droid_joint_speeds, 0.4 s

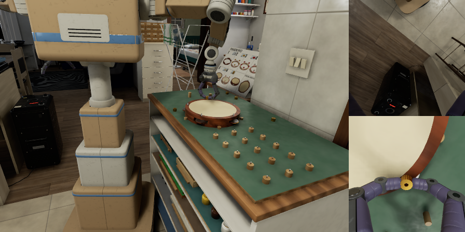R joints 84 128 -123 122 -55 -16 29, 23 -538 936, 0 0 -100, 66 75 0, 11, tips 0 -15 129, 0 13 131. L joints 99 55 -116 133 -72 -9 136, 265 319 1005, 0 0 -100, -87 49 0, 126, tips 0 101 126, 0 -101 129. Torso joints 643. Base. Camera -1025 -331 1290, 92 -3 -40, -2 -100 3

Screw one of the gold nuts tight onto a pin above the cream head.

[0.20, 0.07, -0.01, -0.01, -0.20, -0.06, 2.02, 1.00, 0.000, 0.000, 0.000, 0.000, 0.000, 0.000, 0.00, 0.00, 0.00, 0.00, 0.00, 0.00, 0.00, 0.00, 0.000, 0.000, 0.000, 0.000, 0.000, 0.000, 0.000, 0.000, 0.000, 0.000]
